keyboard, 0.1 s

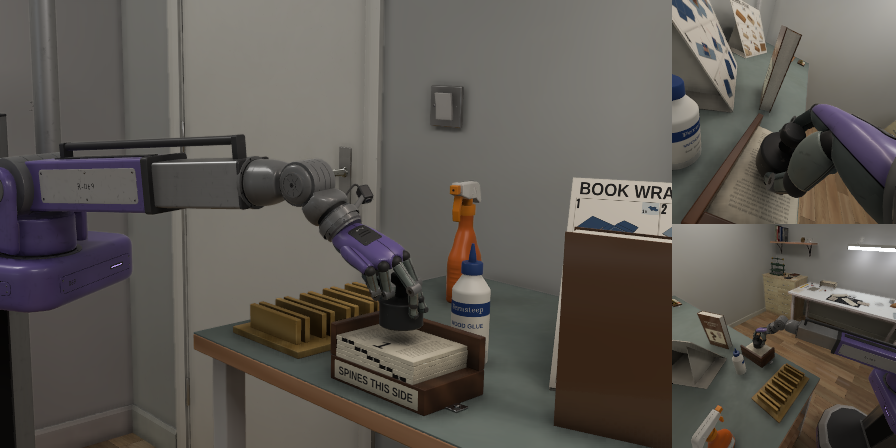R 99 361 1284, 31 95 7, 60 -14 -78, 57, tips 15 12 123, 24 84 123, 5 83 123, -8 28 64, -17 31 56. Base. Camera 487, 0 19 98, 100 -1 0

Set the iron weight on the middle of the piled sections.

> x14
